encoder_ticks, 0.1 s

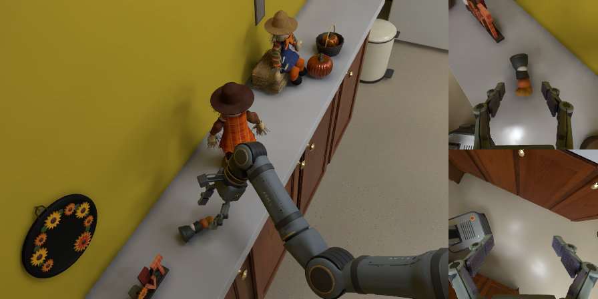R joints 45 14 73 36 -108 117, 635 -230 90, 18 38 -91, 93 -37 2, 106. L joints 31 42 73 0 -100 76, 506 631 66, -5 59 -80, 99 11 2, 72. Torso joints 756. Camera -58 639 999, 63 -9 -77, -27 -96 -10
2560,2208,2881,2458,824,3376,106,2397,2521,2882,2047,908,2915,72,756

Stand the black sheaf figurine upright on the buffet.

2559,2209,2882,2459,823,3377,106,2469,2435,2784,1869,900,2955,52,756
